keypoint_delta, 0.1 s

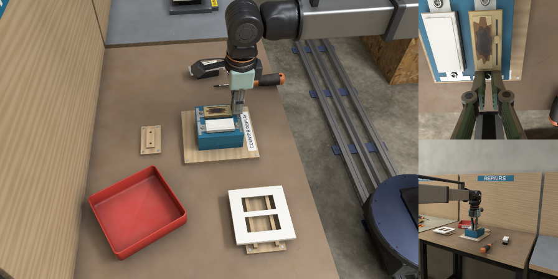R 66 620 614, 0 100 0, -10 0 99, 8. Base. Camera 700, 0 77 63, 100 0 0

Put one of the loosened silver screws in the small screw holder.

R500490500499500508501500492
